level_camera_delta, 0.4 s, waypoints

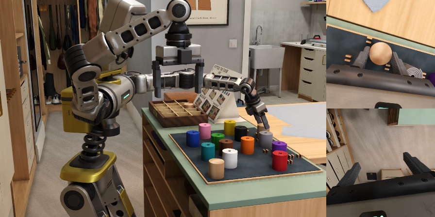R 39 212 1029, 0 100 0, 90 0 43, 110. L 461 523 1755, 42 90 11, 27 0 -96, 54. Base. Camera 602, 0 24 97, 100 1 0

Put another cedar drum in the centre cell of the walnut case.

R500500500 L471435531500493500490 B500500500
